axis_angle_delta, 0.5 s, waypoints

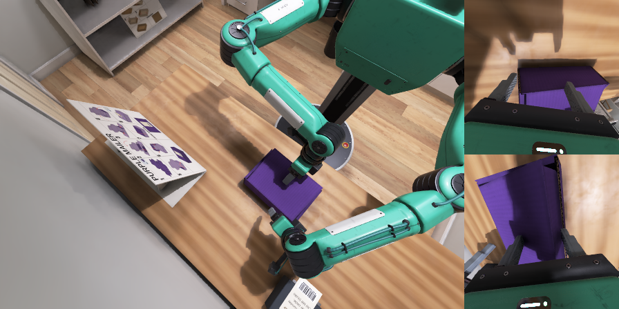R 588 13 931, 27 -3 -96, -96 7 -27, 70. L 738 80 907, -29 -26 -92, -8 -95 30, 90. Base. Camera 864 -19 1628, -26 -23 -94, -65 76 -1

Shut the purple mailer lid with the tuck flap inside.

right position: -1.2 0.2 -0.7; rotation: 0.07 1.00 0.00 14.2; gripper: 9.0
left position: 0.2 7.4 3.3; rotation: 0.48 -0.55 -0.68 14.7; gripper: 4.9
base: 0.0 0.0 0.0
